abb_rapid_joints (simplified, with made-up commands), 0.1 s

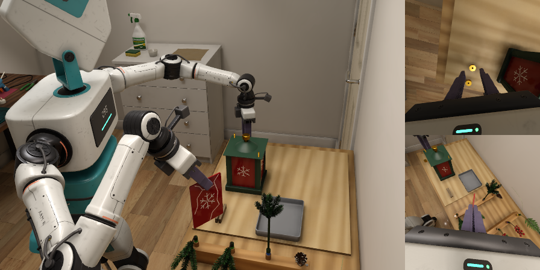R joints 67 58 -35 127 -93 95 22, 441 -196 335, 43 34 -84, 63 -78 1, 2. L joints 83 48 -96 61 -89 79 22, 561 412 83, 0 0 -100, 16 -99 0, 44. Torso joints 386. Base. Camera 524 -963 924, -9 86 -50, 100 6 -7
T_ROB_R: MoveAbsJ [67.0,58.2,-35.2,126.7,-92.9,95.0,22.2], v10, fine, tool0;
T_ROB_R: g_MoveTo 2.0;
T_ROB_L: MoveAbsJ [83.4,47.9,-96.1,60.7,-88.6,78.6,21.9], v10, fine, tool0;
T_ROB_L: g_MoveTo 44.0;
Set_torso [385.5];
Set_base [0.0,0.0,0.0];

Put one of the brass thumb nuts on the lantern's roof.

T_ROB_R: MoveAbsJ [67.1,58.1,-35.3,126.7,-93.0,95.0,22.2], v10, fine, tool0;
T_ROB_R: g_MoveTo 0.0;
T_ROB_L: MoveAbsJ [82.1,47.4,-96.1,59.9,-88.7,77.2,21.6], v60, fine, tool0;
Set_base [-0.1,0.0,0.0];
